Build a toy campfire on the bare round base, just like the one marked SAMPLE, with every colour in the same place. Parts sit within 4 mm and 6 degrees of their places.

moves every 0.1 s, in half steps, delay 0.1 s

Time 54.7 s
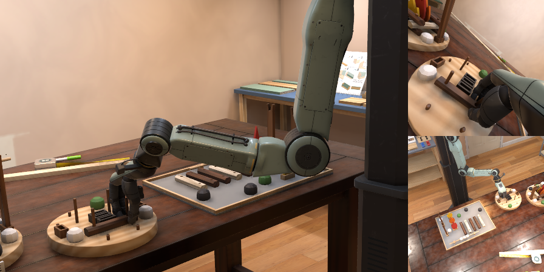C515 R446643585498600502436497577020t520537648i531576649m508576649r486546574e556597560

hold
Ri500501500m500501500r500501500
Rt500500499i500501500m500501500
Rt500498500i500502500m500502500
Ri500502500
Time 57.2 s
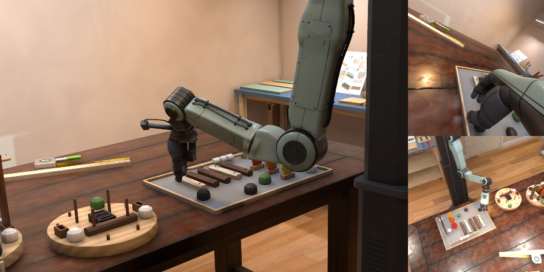C515 R479633642498600501505499600031t519531649i531581649m508582649r486549580e555597567

R548506593500534498500
R548506593500534500500
R548506593502534498500
R550506593502534498500
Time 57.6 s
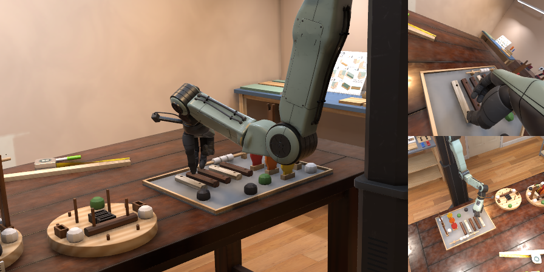C515 R490634662498600501531500595031t519531649i531581649m508582649r486549580e550595575

R550504593502534498500
R550504593500536498500
R548506593500536500500
R546506591502534500500
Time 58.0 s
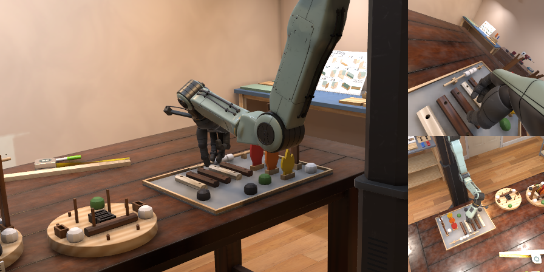C515 R502636683499600500556500583031t519531649i531581649m508582649r486549580e544591588

R546504587502534498500
R539506572500532498500
R528508556500528500500
R521516545502518500500
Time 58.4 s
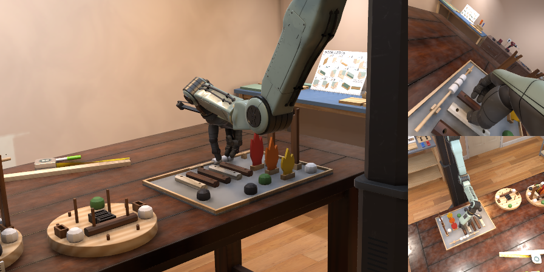C515 R512638700500600499575501566031t519531649i531581649m508582649r486549580e539584603

R518522535
R511516519
hold
hold
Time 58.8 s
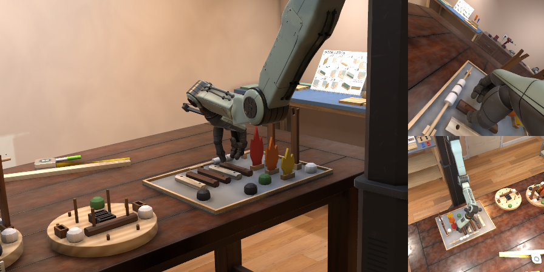C515 R515641706500600500578500562031t519531649i531581649m508582649r486549580e538579610

R498500498
hold
hold
R496486500
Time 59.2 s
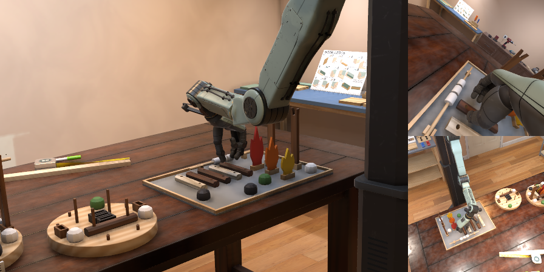C515 R515641706500600500578500563031t519531649i531581649m508582649r486549580e538580610

R494474498500498500500
R494492498
R498520498
R498520500
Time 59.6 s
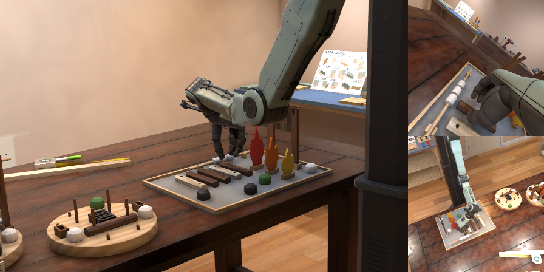C515 R514639706500600500577500563031t519531649i531581649m508582649r486549580e538580610

hold
hold
hold
hold
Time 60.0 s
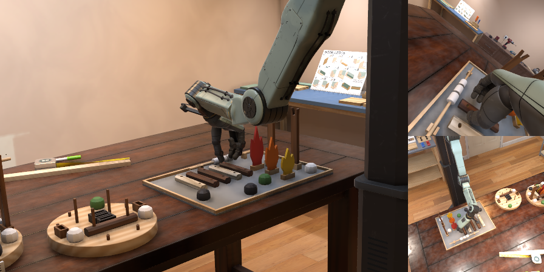C515 R514641706500600500578500563031t519531649i531581649m508582649r486549580e538579610

hold
R502518500
R502534502
R502534500
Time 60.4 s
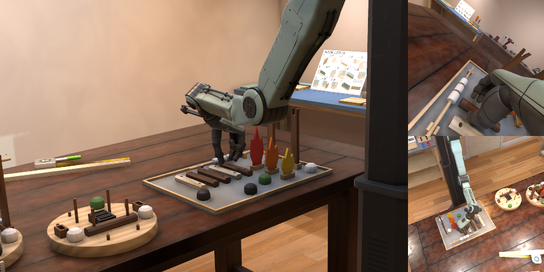C515 R514644706500600500578500563031t519531649i531581649m508582649r486549580e538579610

R500524500
R500514500
hold
hold
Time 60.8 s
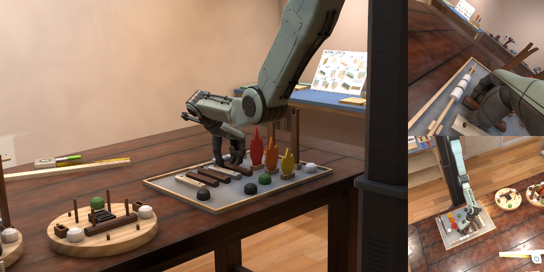C515 R514648706500600500578500563031t519531649i531581649m508582649r486549580e537579611

R500500498t500503500m500499501
Rt500506500i500497501m500496501
Rm500495500
Rt500505499i500496500m500494499
Rt500500499i500494500m500499500
Ri500496500
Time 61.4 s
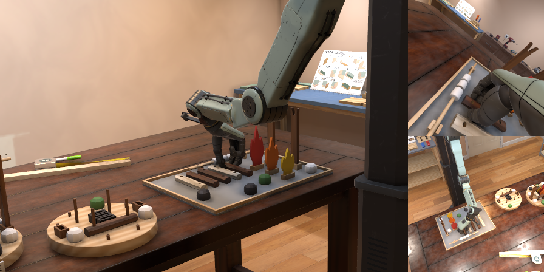C515 R514648706500600500578500563023t520536649i531578650m508578650r486549580e537579610

Rt501510498i499496499m499495498r500500499
Rt502521494i499493497m499491496r500500496
R500498500t503527491i498489496m499488495
R500488500r500500496
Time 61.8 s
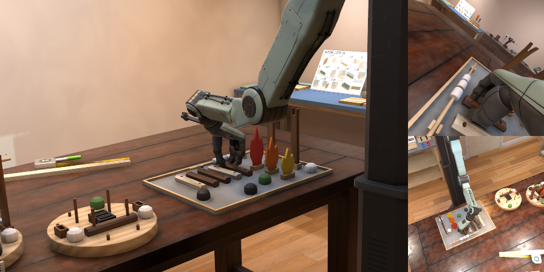C515 R514648706500600500578500563020t520537648i531576650m508576650r486549578e537579610

R498474498500498500500t502524492i498488496r500500497
R485456481500492500500r500501497
R469444464500486498500r500501497
R461454453500478498500
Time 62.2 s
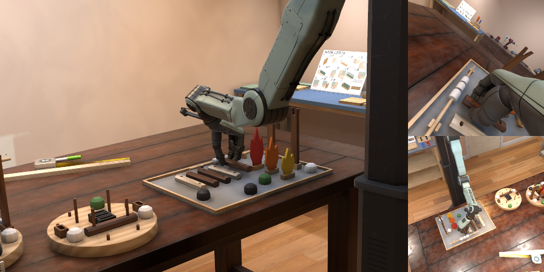C515 R513643704500600500576500565019t520538648i530576650m508576650r486549573e538581608

R454470445500472500500r500501497
R446482436498468500500
R439486428498468500500r500501497
R435486422498470500500
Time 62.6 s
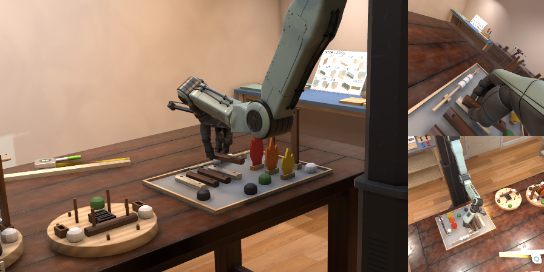C515 R502635692500600501561499579019t520538648i530576650m508576650r486550570e539586597

R432486418498472500500
R432486418500472500500
R432486418500472500500
R434486418498472500500
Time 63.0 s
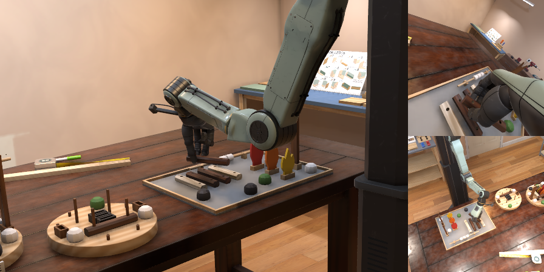C515 R487631675501600501542499591019t520538648i530576650m508576650r486551568e540590587

R432486420498472500500
R432488420498472500500
R432486420498472502500
R432486420498472502500
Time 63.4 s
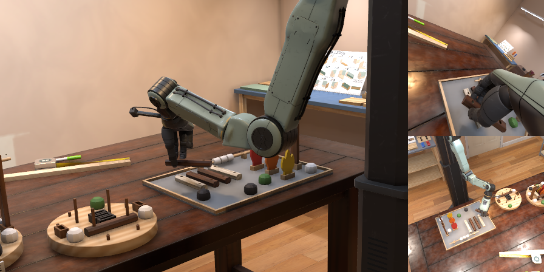C515 R472628657501600501521499598019t519538648i530576650m508576650r486551568e539592579

R432486420498472500500
R432486420498472500500
R432484418498472500500
R432484418498472502500
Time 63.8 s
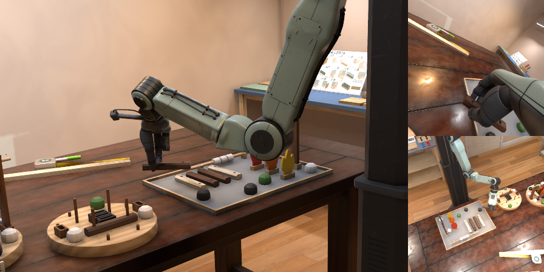C515 R459625641501600501502499600019t520538648i530576650m508576650r486551568e536592574

R432486420498472502500
R432486420498472500500
R432484420498470500500
R432484420498472502500
